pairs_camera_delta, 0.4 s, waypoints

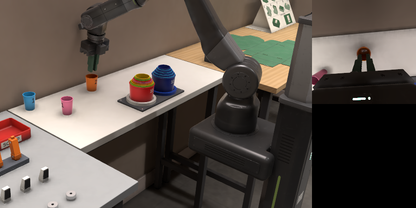R -252 -143 1643, -18 85 50, 62 -30 73, 12. Base. Camera 1478, 6 -90 -42

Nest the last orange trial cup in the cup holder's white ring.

position x=-3 y=+10 z=+4 rotation rx=+0.0 ry=-0.2 rz=+0.3 | base forward=+0 left=+0 turn_left=+0.0
